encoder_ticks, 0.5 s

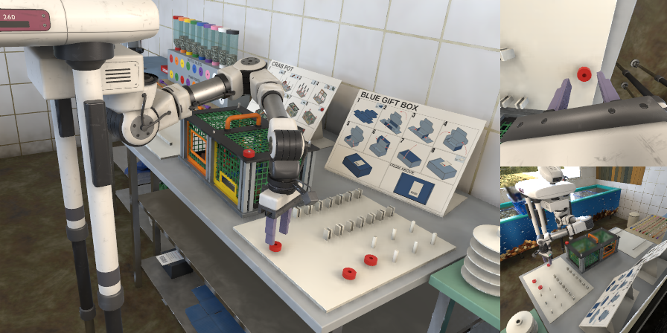R joints -8 104 95 126 82 79 -47, 469 -315 854, 0 0 -100, -94 -35 -1, 49. Torso joints 583. Base. Camera -86 -980 1405, 52 75 -41, 83 -55 6
1952,3226,3125,3482,2978,2943,1515,49,583,0,0,2048

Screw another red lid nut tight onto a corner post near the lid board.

1958,3202,3168,3485,3022,2917,1505,49,583,0,0,2048
